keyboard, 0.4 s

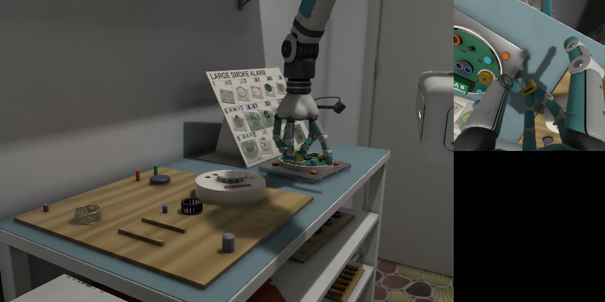R 171 248 1003, 0 100 -1, -90 -1 -44, 16, tips 0 -16 146, 89 -29 145, 9 13 146, -9 13 146, -98 -32 141. Base. Camera 326, 0 23 97, 100 0 0

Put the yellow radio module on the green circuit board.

> d43 f1 w84 q11 x15 middle 1 -1 0
